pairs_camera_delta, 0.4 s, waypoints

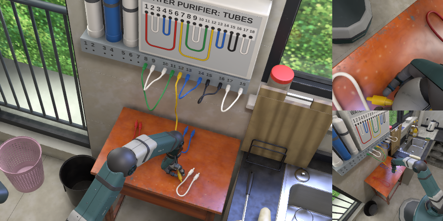R 55 280 1870, 56 62 55, -79 20 58, 13, tips 15 27 124, 15 66 125, 6 43 74. Base. Camera 1649, 4 -63 -78

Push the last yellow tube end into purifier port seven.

position x=+1 y=+2 z=+2 grip=-13 thumb thumb_x=+1 thumb_y=+17 thumb_z=-4 index index_x=+2 index_y=-14 index_z=-4 middle middle_x=+0 middle_y=+0 middle_z=-3 | base forward=+0 left=+0 turn_left=+0.0
